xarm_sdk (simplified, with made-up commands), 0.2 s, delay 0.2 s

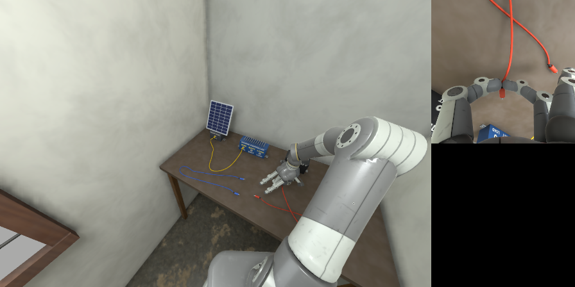R 536 -221 1019, 1 1 -100, -25 97 1, 1, tips 0 -15 158, 30 119 162, 0 9 160, -30 119 162. Base. Camera 25 160 1771, 76 2 -65, 3 -100 0
arm.set_servo_cartesian([536.4, -220.7, 1018.9, 179.5, 0.9, -165.5])
arm.set_gripper_position(4)
arm.move_thumb(0.0, -15.2, 158.1)
arm.move_index(30.3, 118.9, 162.2)
arm.move_middle(0.0, 8.8, 160.4)
arm.move_ring(-30.3, 118.9, 162.2)
base.move(0.0, 0.0, 0.0)

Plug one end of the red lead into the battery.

arm.set_servo_cartesian([592.6, -294.5, 1004.3, 179.9, 2.4, -197.4])
arm.set_gripper_position(0)
arm.move_thumb(0.0, -11.8, 155.7)
arm.move_index(30.3, 120.5, 160.8)
arm.move_middle(0.0, 3.7, 157.2)
arm.move_ring(-30.3, 120.5, 160.8)
base.move(-0.3, 0.0, 0.0)
